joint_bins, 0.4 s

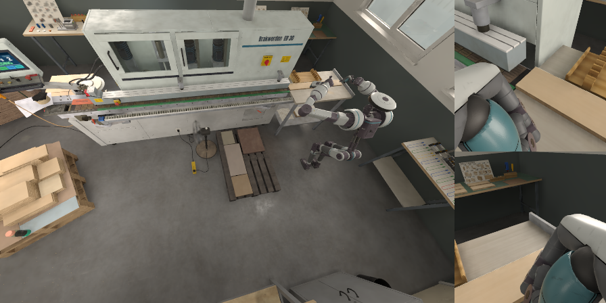R joints 105 49 -61 119 36 -91 112, 805 -163 1064, 45 37 -81, 72 -69 9, 0, tips 29 54 100, 26 59 153, 8 55 93. L joints 111 71 -59 127 61 -94 116, 689 327 1086, 34 -37 -86, -57 -81 13, 0, tips 29 -54 100, 26 -60 154, 9 -55 93. Torso joints 357. Base. Camera -753 1813 2396, 43 -14 -89, -15 -99 9

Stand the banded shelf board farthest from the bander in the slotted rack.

138 100 101 80 95 137 100 0 128 128 128 128 128 128 128 128 128 125 121 124 136 114 126 141 0 128 128 128 128 128 128 128 128 128 127 128 128 128
